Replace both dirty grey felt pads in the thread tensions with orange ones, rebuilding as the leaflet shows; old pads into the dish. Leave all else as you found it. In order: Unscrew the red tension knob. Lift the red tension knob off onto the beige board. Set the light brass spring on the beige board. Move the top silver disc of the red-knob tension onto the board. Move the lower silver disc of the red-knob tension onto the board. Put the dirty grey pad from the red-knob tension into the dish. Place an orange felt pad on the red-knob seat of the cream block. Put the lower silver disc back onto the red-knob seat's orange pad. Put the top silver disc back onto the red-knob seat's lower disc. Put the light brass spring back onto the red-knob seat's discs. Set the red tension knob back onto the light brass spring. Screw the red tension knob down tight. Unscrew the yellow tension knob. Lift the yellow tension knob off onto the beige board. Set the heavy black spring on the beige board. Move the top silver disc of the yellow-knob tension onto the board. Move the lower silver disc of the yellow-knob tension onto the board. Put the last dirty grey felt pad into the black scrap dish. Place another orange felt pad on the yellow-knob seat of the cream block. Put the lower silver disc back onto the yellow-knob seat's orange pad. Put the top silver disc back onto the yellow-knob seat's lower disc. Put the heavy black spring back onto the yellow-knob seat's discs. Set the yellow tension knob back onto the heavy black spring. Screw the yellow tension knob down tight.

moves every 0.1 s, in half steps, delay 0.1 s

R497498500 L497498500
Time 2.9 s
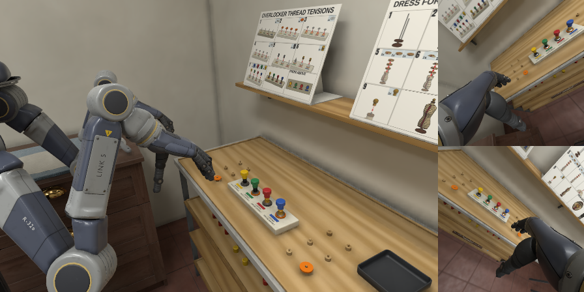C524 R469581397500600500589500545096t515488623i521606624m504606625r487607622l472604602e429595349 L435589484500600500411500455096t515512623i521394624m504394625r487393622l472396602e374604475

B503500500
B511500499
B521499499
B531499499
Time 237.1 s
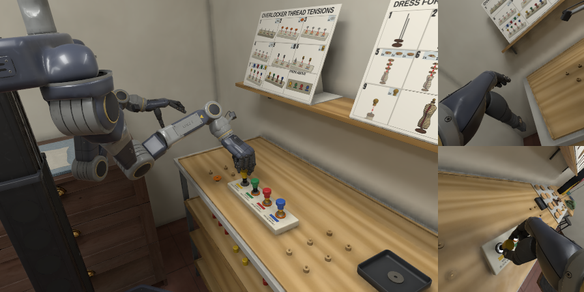C524 R510624478499600500593501464011t516528625i515565625m507543566r491540558l479539553e425594438 L440596553545587521422550463096t515512623i521394624m504394625r487393622l472396602e376608475

R500500497500392500500
R500500497501392498500m500501498r500501499l500501499
R500500497503394500500
R500500497502396501500e536508486
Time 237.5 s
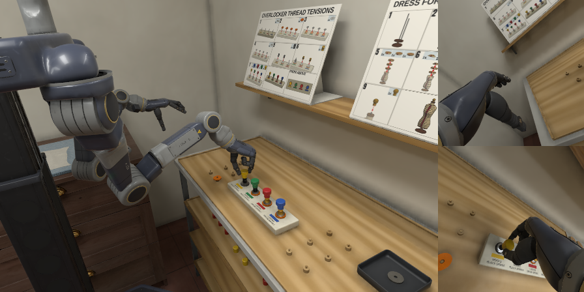C524 R510624478500600499590500544011t516529624i515566625m507544564r490541557l479541552e428602425 L440596553545587521422550463096t515512623i521394624m504394625r487393622l472396602e376608475

R500502497502396501500t499518495m500501499r500501499l500501499
R500502497502394501500
R500500497500392503500e575472533
R501500498500390503500
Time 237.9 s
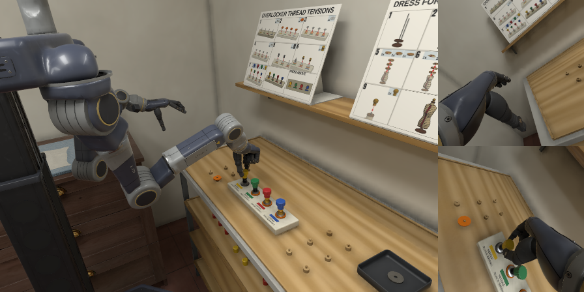C524 R510624478501600499530500595012t516529624i515566625m507545562r490542556l478542551e440599428 L440596553545587521422550463096t515512623i521394624m504394625r487393622l472396602e376608475

R501502498500390503500
R500500497500392503500
R500500497500392503500
R501500498500392503500e586436516
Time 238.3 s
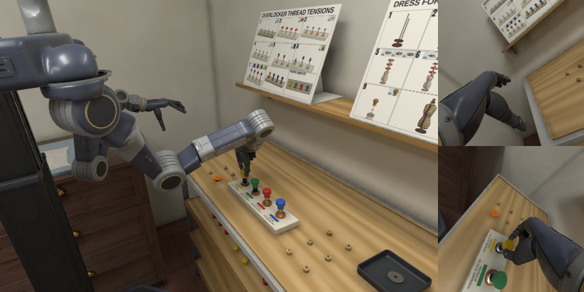C524 R510624478501600500450501587012t516528625i515565625m507545562r490542556l478542551e460589433 L440596553545587521422550463096t515512623i521394624m504394625r487393622l472396602e376608475

R500500497500408503500
R500500497499430502500
R500500497499460502500
hold
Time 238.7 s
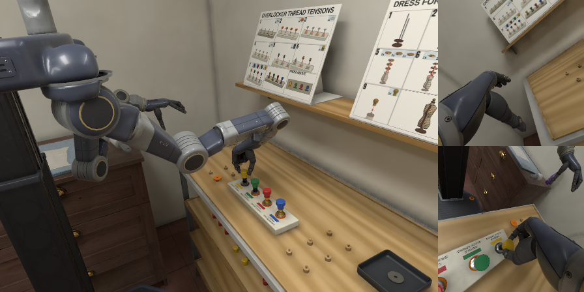C524 R510624478501600500410501544012t516528625i515565625m507545562r490542556l478542551e470580435 L440596553545587521422550463096t515512623i521394624m504394625r487393622l472396602e376608475

hold
R498498499500500500500
hold
hold
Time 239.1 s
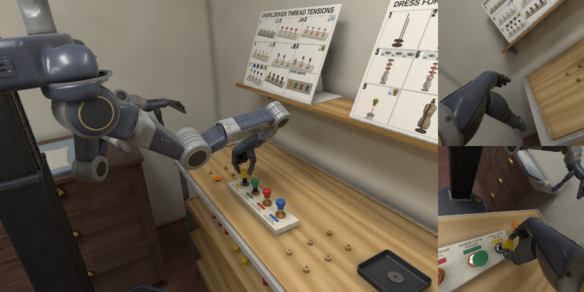C524 R510624478501600500408501539012t516528625i515565625m507545562r490542556l478542551e471579435 L440596553545587521422550463096t515512623i521394624m504394625r487393622l472396602e376608475

hold
R500500497499502502500t498516495i503485495r500501500
R500500497499504502500t499507498i501493498
R500500497499506502500t500499500i500501500r500499500
R500500497499512502500t500498500i499502500r500499500
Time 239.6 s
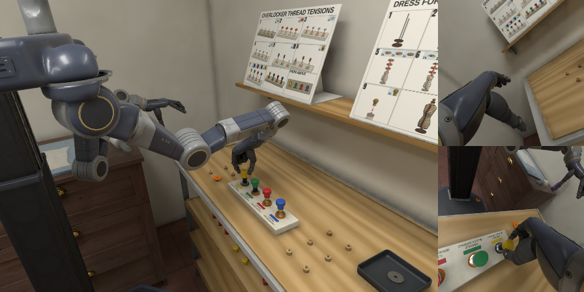C524 R510624478501600500408501540013t516528624i515566625m507545562r490543556l478542551e471580435 L440596553545587521422550463096t515512623i521394624m504394625r487393622l472396602e376608475

R500500497499546502500t501497500i500503500
R498500499500582500500t500496500i500503500
R497498497500598500500t500494500i500505500m500499504r500499502l500499501
R498498496500600500500t499496500i500503500m500499506r500499506l501498505
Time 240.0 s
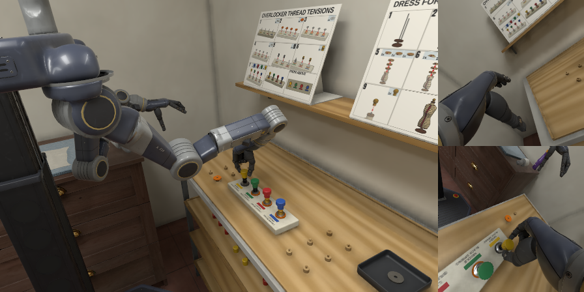C524 R510624479501600500434501575018t516524625i515570625m507545562r490542556l478542551e464586433 L440596553545587521422550463096t515512623i521394624m504394625r487393622l472396602e376608475

R500498497502600501500i500502500r500499505l500499504e420544489
R500498497502600501500m500500506l501498504
R500500497500600500500m500500506r500500502l501498503
R498500499498600499500r500500502
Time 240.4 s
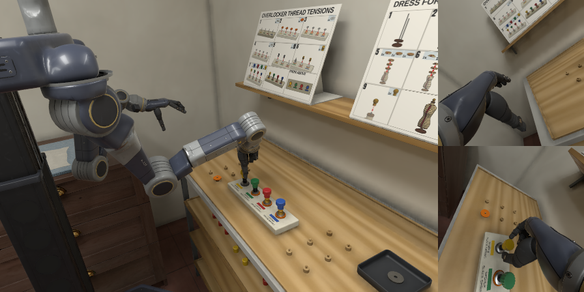C524 R510624478500600500515500599022t515521625i515572625m507544571r490540562l479539556e442599428 L440596553545587521422550463096t515512623i521394624m504394625r487393622l472396602e376608475

R498498499500600500500m500500503l500500502e432522475
R498498499500600500500r500500502
R498498499500600500500l500500501
R500500500498600499500r500500502l500500501
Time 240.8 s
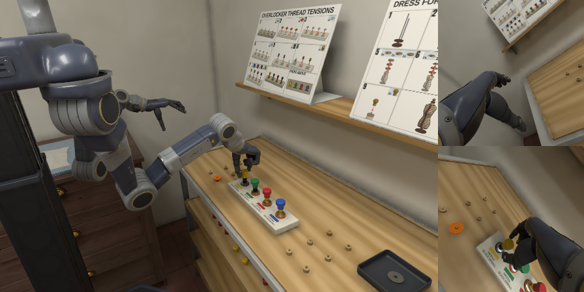C524 R510624478499600500580500561022t515521625i515572625m507544574r491540564l479539558e429602424 L440596553545587521422550463096t515512623i521394624m504394625r487393622l472396602e376608475

R499500502498600499500l500500501e469482536
R497500503500600500500
R497500500499600502500
R498500499497600500500
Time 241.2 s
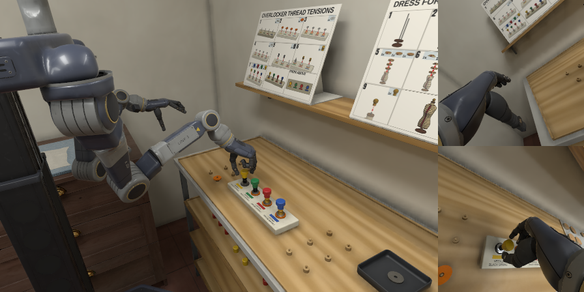C524 R510624478500600501600500498022t515521625i515572625m507544574r491540565l479539559e425599430 L440596553545587521422550463096t515512623i521394624m504394625r487393622l472396602e376608475

R498498499497600500500
R498498499499602502500
R498498499499602502500
R498496499500600500500
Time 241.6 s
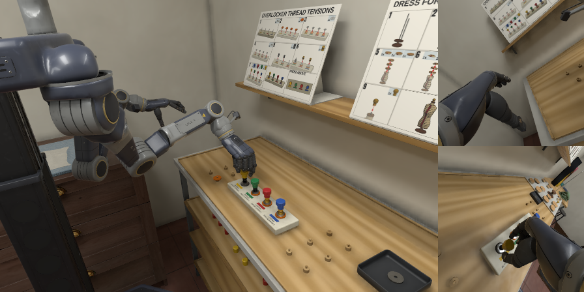C524 R510625478500600500563500422022t515521625i515572625m507544574r491540566l479539559e432583449 L440596553545587521422550463096t515512623i521394624m504394625r487393622l472396602e376608475

R500496497500600500500
R500498497500598500500
R500496497500582500500
R500496497500562500500
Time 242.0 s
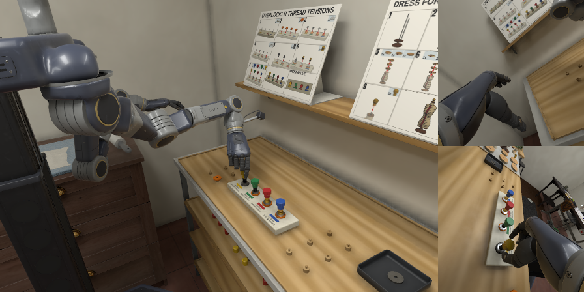C524 R510624478500600500503500400022t515521625i515572625m507544574r491540566l479539559e446571456 L440596553545587521422550463096t515512623i521394624m504394625r487393622l472396602e376608475

R498498499500534500500
hold
R497498497502502501500
hold
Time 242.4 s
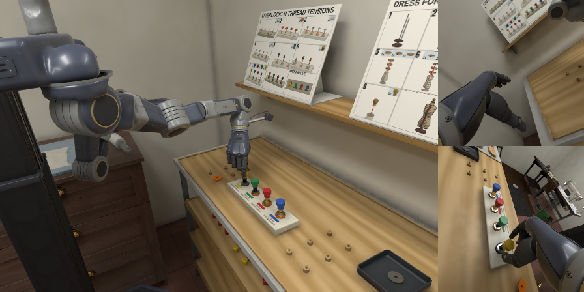C524 R510624478500600500481500402022t515521625i515572625m507544574r491540566l479539559e456563456 L440596553545587521422550463096t515512623i521394624m504394625r487393622l472396602e376608475

Rt500505500i500496500
R500500497500498500500t500506500i500495500
R500500497500496500500
R500498497501494498500t500505500i500495500
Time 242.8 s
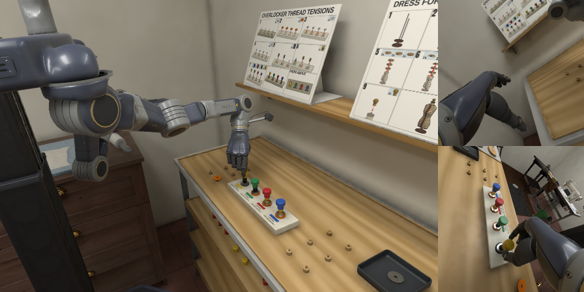C524 R510624478500600500482500402015t515526625i515568625m507544574r491540566l479539559e456563456 L440596553545587521422550463096t515512623i521394624m504394625r487393622l472396602e376608475

R498498496501494498500t500505500i500495500
R498498496500496500500t500505500i500499500
R500500497500496500500t500506498i501494498
R500500497500496500500t501512496i502488496m500500497r499500497l501501498
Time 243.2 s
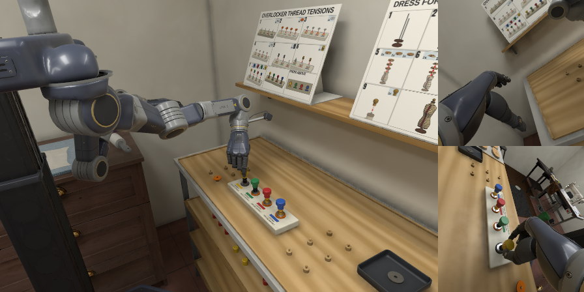C524 R510624478500600500486500401013t515528625i515567626m507544574r491540566l479539559e455565456 L440596553545587521422550463096t515512623i521394624m504394625r487393622l472396602e376608475

R498500496500494500500t501517494i503482494
R498498496500484500500i502483495m500500497r500500497l501501497e480506504
R498498496500470500500m500500497r500500497
R498498496500446500500m500500497l500500498
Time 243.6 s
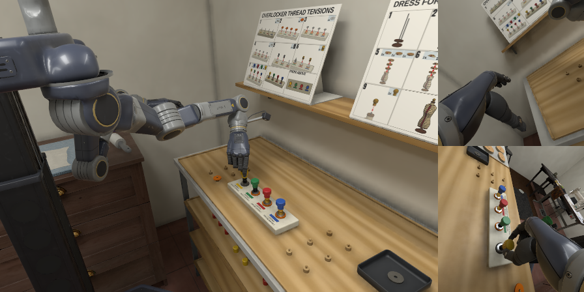C524 R510624478500600500499500400011t516528624i515566625m507544570r490540562l479540556e450567456 L440596553545587521422550463096t515512623i521394624m504394625r487393622l472396602e376608475

R497498497500424500500m500500497r500500497l500500498
R498498499500410500500m500500497l500500498
R500500497500400500500m500500497r500501497l500501498e417574455
R498500496501394498500
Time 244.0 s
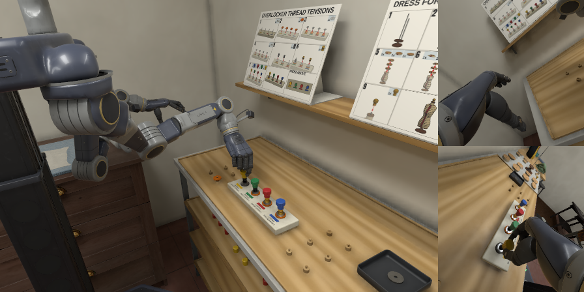C524 R510624478499600500561501421012t516528624i515565625m507544566r490541559l479540554e432582450 L440596553545587521422550463096t515512623i521394624m504394625r487393622l472396602e376608475

R498500496500394500500m500500497r500501498l500501498
R500500497498394499500
R500500497500394500500t499517495m500501498r500501498l500501498
R500500497500394500500
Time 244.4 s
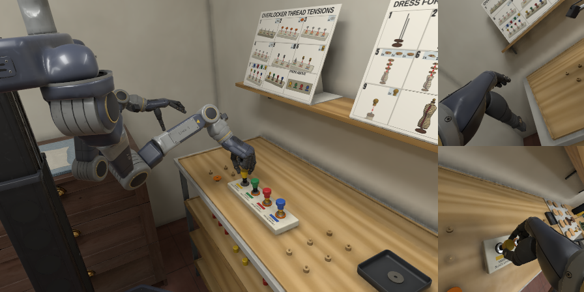C524 R510624478500600500600500491012t517528624i515565625m507544563r490542557l478541552e424596434 L440596553545587521422550463096t515512623i521394624m504394625r487393622l472396602e376608475

R500500497500394500500
R500500497502394501500
R501500496502394501500e534510482
R501500496502394501500
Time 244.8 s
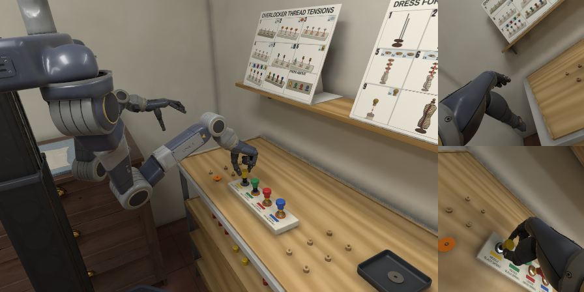C524 R510624478500600499581501558012t516528624i515565625m507545563r490542556l478542551e427602426 L440596553545587521422550463096t515512623i521394624m504394625r487393622l472396602e376608476

R500500497502394501500
R500500497502394501500
R500500497502394504500e582466534
R501500498502392504500
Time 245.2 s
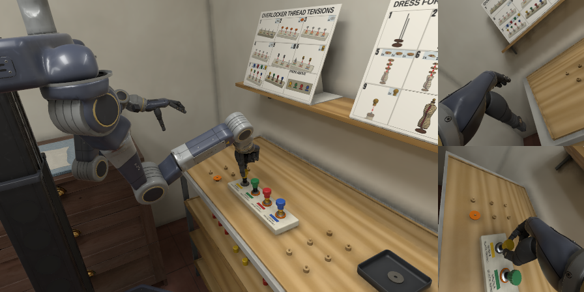C524 R510624478501600499514501599012t516529624i515566625m507545563r490542556l478542551e439600428 L440596553545587521422550463096t515512623i521394624m504394625r487393622l472396602e376608476

R501500498500392503500
R500500497500394503500
R500500497500398503500
R500500497500412503500e568444513
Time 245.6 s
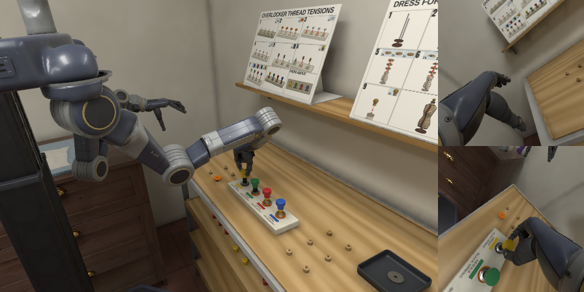C524 R510624478501600500430501572012t516528624i515565625m507545563r490542556l478542551e463587433 L440596553545587521422550463096t515512623i521394624m504394625r487393622l472396602e376608475

R500498497500432503500
R500494497499462502500
R500492497
R500492497
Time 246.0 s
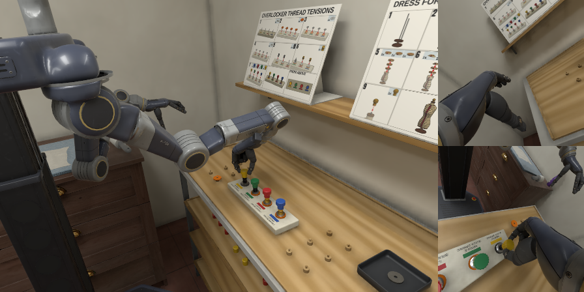C524 R510623478501600500411501546012t515529624i515566625m507545563r490542556l478542551e469581435 L440596553545587521422550463096t515512623i521394624m504394625r487393622l472396602e376608475

hold
hold
hold
hold
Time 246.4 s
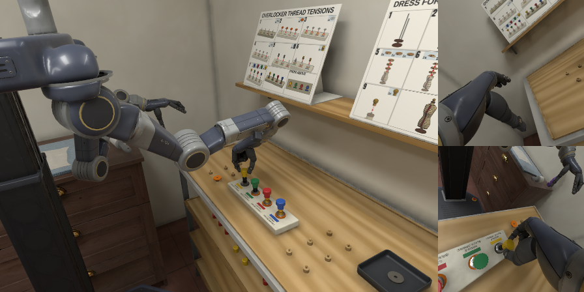C524 R510623478500600500411500546012t515529624i515566625m507545563r490542556l478542551e470580435 L440596553545587521422550463096t515512623i521394624m504394625r487393622l472396602e376608475

hold
R497496497
hold
R498498499
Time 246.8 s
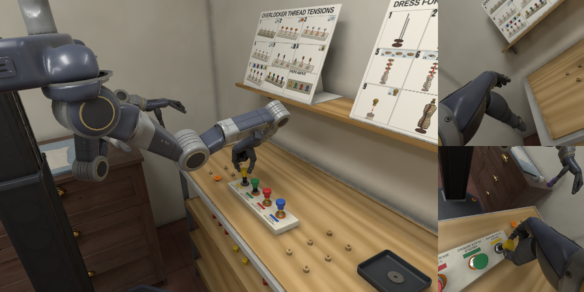C524 R510623478500600500411500546012t515529624i515566625m507545563r490542556l478542551e469581435 L440596553545587521422550463096t515512623i521394624m504394625r487393622l472396602e376608475

hold
hold
R500494497
R498490499
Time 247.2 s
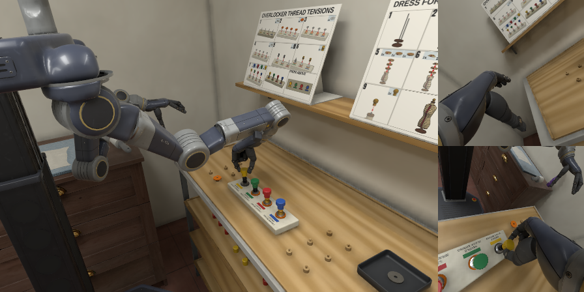C524 R510623478500600499411500546012t515529624i515566625m507545563r490542556l478542551e469580435 L440596553545587521422550463096t515512623i521394624m504394625r487393622l472396602e376608475

R498484499
R497480500500502500500
R492480512500510500500
R486486528500520500500
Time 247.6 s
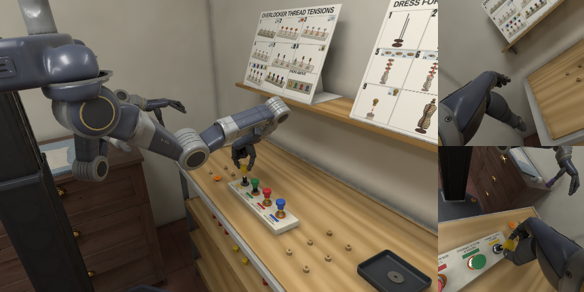C524 R509619480500600500413500549012t515529624i515566625m507545563r490542556l478542551e469580436 L440596553545587521422550463096t515512623i521394624m504394625r487393622l472396602e376608475

R480494541500528500500
R478500550501534498500
R477504551503536500500
R478508550502536501500
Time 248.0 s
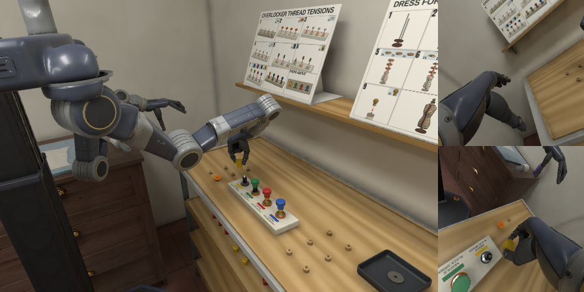C524 R506618489500600500425501566012t514529624i515566625m507545563r490542556l478542551e464581438 L440596553545587521422550463096t515512623i521394624m504394625r487393622l472396602e376608475

R478512550500534500500
R480512551501534498500
R478512550501536498500
R478514550500536500500e461508511
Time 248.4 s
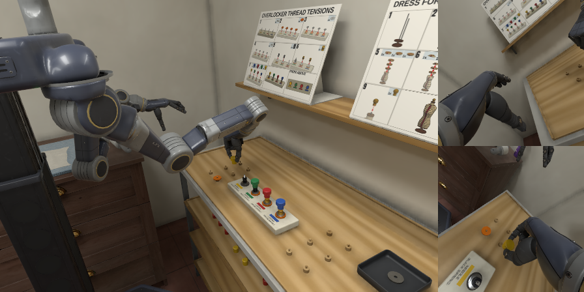C524 R500622502500600500449500586012t514529624i515566625m507545563r490542556l478542551e455585441 L440596553545587521422550463096t515512623i521394624m504394625r487393622l472396602e376608475

R478512550501534498500
R478514550501534498500
R479516548501534498500
R479516546501534498500
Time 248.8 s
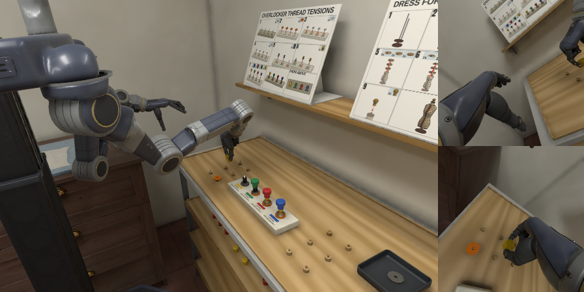C524 R496625512500600500470500595012t514529624i515566625m507545563r490542556l478542551e449586443 L440596553545587521422550463096t515512623i521394624m504394625r487393622l472396602e376608475

R484514534501536498500
R490510523503534500500
R494506513502522501500
R496502505500510500500
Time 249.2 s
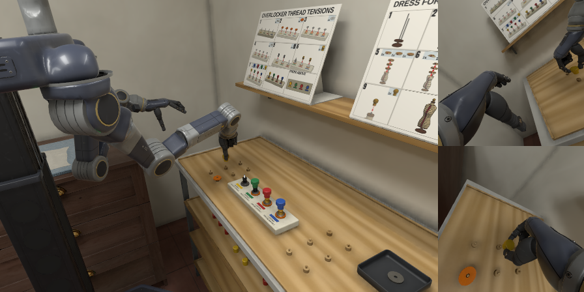C524 R493628520500600500496500600012t514529624i515566625m507545563r490542556l478542551e442588443 L440596553545587521422550463096t515512623i521394624m504394625r487393622l472396602e376608475

R498500499
hold
hold
R497516497t502516495i503484495r499501500
R494532498
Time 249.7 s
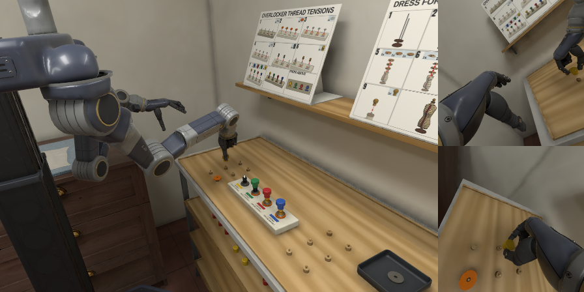C524 R493628520500600500498500600012t514529624i515566625m507545563r490542556l478542551e442588443 L440596553545587521422550463096t515512623i521394624m504394625r487393622l472396602e376608475

R495530496
R498518496
R500510497
R498506499
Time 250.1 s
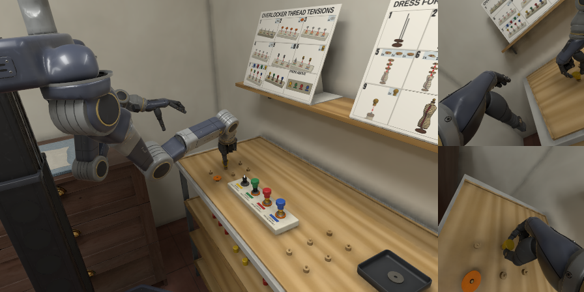C524 R493634520500600500498500600012t515529624i516566625m507545563r489543556l478542551e441590441 L440596553545587521422550463096t515512623i521394624m504394625r487393622l472396602e376608475

R498504499
hold
R500498497
hold
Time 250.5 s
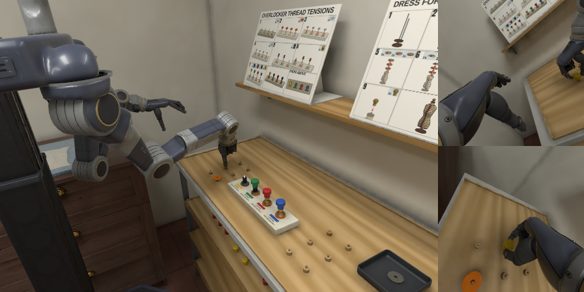C524 R493635520500600500498500600012t515529624i516566625m507545563r489543556l478542551e442590441 L440596553545587521422550463096t515512623i521394624m504394625r487393622l472396602e376608475

Rt502512497i501488497
Rt501504499i501496499
Rt500499500i500501500
Rt499498500i500502500
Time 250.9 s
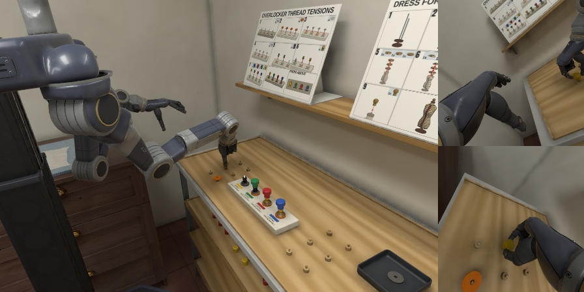C524 R493635520500600500498500600014t515528624i516567625m507545563r489543556l478542551e442590441 L440596553545587521422550463096t515512623i521394624m504394625r487393622l472396602e376608475

Rt500497500i500503500
Rt500496500i500504500
Rt500495500i500505500m500499505r500498503l501498504
Ri500503500m499499506r500498506l500499503
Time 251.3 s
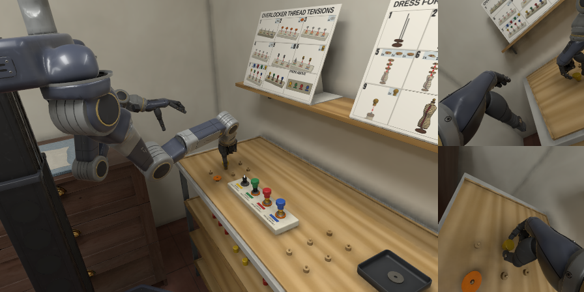C524 R493635520500600500498500600020t515523624i516571625m507545564r490542557l478541552e442590441 L440596553545587521422550463096t515512623i521394624m504394625r487393622l472396602e376608475

R500494497m499500506r500500505l501498506
R500486497m499500506r500500503
R498478499m500499505r500500502l500500503
R497470497r500500502l500500502
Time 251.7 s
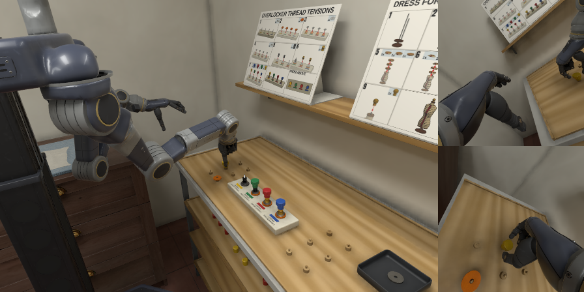C524 R493633520500600500498500600022t515521624i516573625m506544572r490541562l478539557e442590441 L440596553545587521422550463096t515512623i521394624m504394625r487393622l472396602e376608475

R502466489500504500500i499500500m500500502r500500502e492496506
R509470471500512500500r500500502
R518476452500522500500l501500501
R524480436500530500500
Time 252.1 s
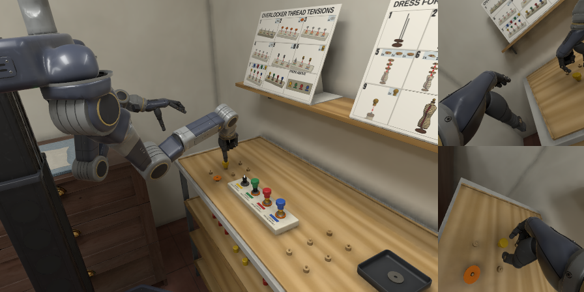C524 R495626514500600500507500600022t515521624i515573625m506543574r490541565l478539559e439592440 L440596553545587521422550463096t515512623i521394624m504394625r487393622l472396602e376608475

R529482427500534500500r500499501
R530482425500534500500
R527484426500534500500r500499501
R529486427500534500500e487514478
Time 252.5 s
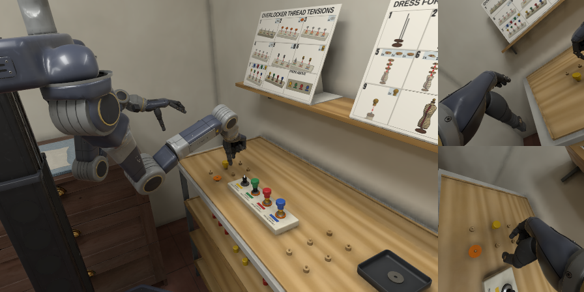C524 R501623500500600501530499595022t515521624i515573625m506543574r490540565l479539559e436596434 L440596553545587521422550463096t515512623i521394624m504394625r487393622l472396602e376608476

R529488427499534502500e489512482
R527490426499534502500e491512479
R526494433498534499500
R520498449498532499500
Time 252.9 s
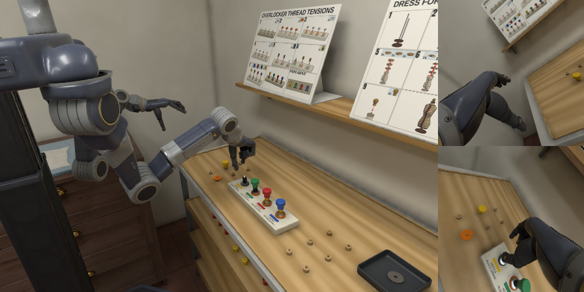C524 R508621483500600500557499582022t515521624i515573625m506543574r490540566l479539559e433600428 L440596553545587521422550463096t515512623i521394624m504394625r487393622l472396602e376608475

R512502468500528500500
R504504483500516500500
R502502491500506500500
hold
